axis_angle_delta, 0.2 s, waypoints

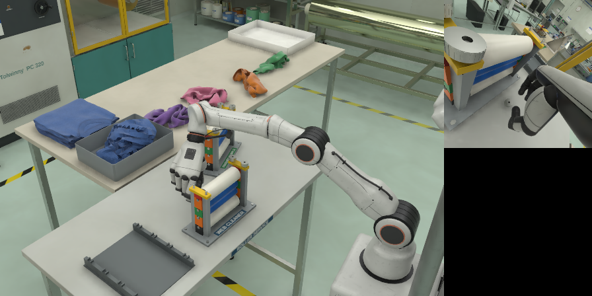R 725 142 51, 0 1 -100, -24 97 1, 21, tips 23 37 155, 24 96 157, 9 62 105, -14 57 94, -31 56 84. Base. Camera -46 1205 1103, 44 -71 -54, -85 -53 0

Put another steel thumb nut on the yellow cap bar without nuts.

position: -0.9 0.3 -3.8; rotation: 0.26 0.23 -0.94 0.7; gripper: 1.6; thumb: 0.1 0.7 0.0; index: 0.1 -0.3 0.0; middle: 0.0 0.0 0.0; little: 0.0 0.0 0.0
base: 0.0 0.0 0.0
